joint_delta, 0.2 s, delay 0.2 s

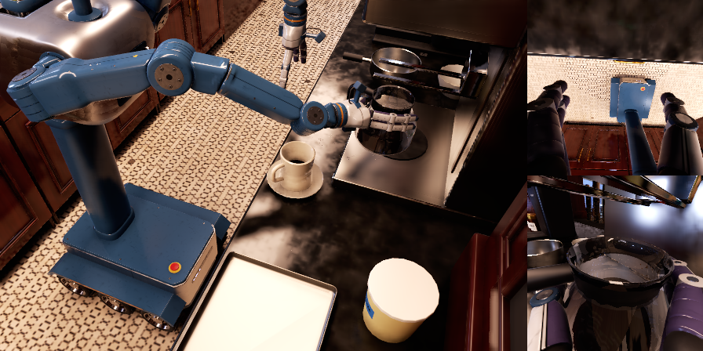R joints 111 -20 46 130 -32 -48, 842 128 146, 73 67 -13, 68 -72 13, 126, tips 0 -73 146, 12 71 147, -12 71 147. L joints 155 0 95 0 -59 90, 546 225 126, 0 0 -100, 0 -100 0, 126, tips 0 75 145, 12 -74 147, -12 -74 147. Torso joints 659. Camera 850 -777 785, -25 65 -72, 93 37 1

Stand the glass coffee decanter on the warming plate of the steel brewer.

R578505654561417431500t500500500i500501500m500501500
